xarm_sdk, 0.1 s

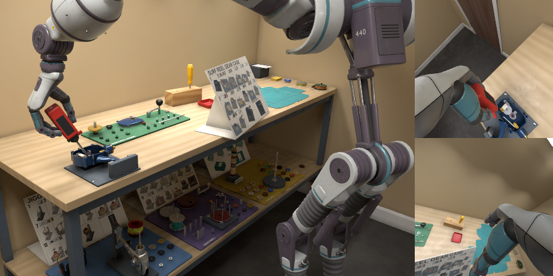R 597 69 567, 0 0 -100, 100 0 0, 119, tips 21 -14 152, 30 130 154, 6 130 155. L 256 886 178, 9 -48 -87, 18 -86 49, 36, tips 21 -29 153, 29 -85 154, 5 -86 154. Base. Camera -923 989 584, 83 -42 -37, -44 -90 3
right.set_servo_cartesian([596.9, 68.7, 567.1, 179.9, 0.0, 89.9])
right.set_gripper_position(850)
right.move_thumb(21.3, -13.6, 151.9)
right.move_index(29.9, 129.6, 153.6)
right.move_middle(5.8, 130.3, 154.5)
left.set_servo_cartesian([255.9, 885.8, 177.7, 150.9, 0.5, 11.5])
left.set_gripper_position(255)
left.move_thumb(21.4, -29.0, 153.1)
left.move_index(29.4, -84.6, 154.3)
left.move_middle(5.4, -85.7, 153.9)
base.move(0.0, 0.0, 0.0)

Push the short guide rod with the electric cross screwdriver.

right.set_servo_cartesian([597.2, 67.6, 566.7, 179.9, 0.0, 89.9])
right.move_thumb(21.2, -13.5, 151.9)
left.set_servo_cartesian([256.8, 884.6, 173.1, 151.3, 0.5, 11.5])
left.set_gripper_position(150)
left.move_thumb(24.1, -63.0, 142.1)
left.move_index(29.1, -62.0, 147.3)
left.move_middle(5.6, -73.6, 149.7)
base.move(0.0, -0.1, 0.0)
